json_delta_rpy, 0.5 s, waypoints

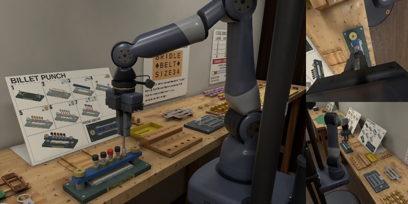R 298 311 134, 0 0 -100, -100 -1 0, 15. Base. Camera -239 779 413, 65 -72 -26, -74 -68 3

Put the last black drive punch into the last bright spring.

{"arm": {"position": {"x": 0.3, "y": 0.0, "z": -32.4}, "rotation": {"roll": 0.4, "pitch": 0.2, "yaw": -0.2}, "grip": 0.00}, "base": {"forward": 0.2, "left": -0.2, "turn_left": 0.0}}
